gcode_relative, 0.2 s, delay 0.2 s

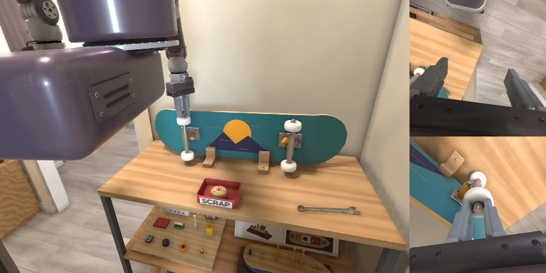R 569 -119 229, -1 -1 -100, -71 70 0, 22. L 328 150 351, 0 0 -100, 0 100 0, 94. Base. Camera -231 -328 495, 90 15 -41, 13 -99 -6

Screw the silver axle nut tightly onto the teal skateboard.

T1 G91 G1 X0.0 Y0.0 Z0.0 A0.0 B0.1 C11.0 S22.5
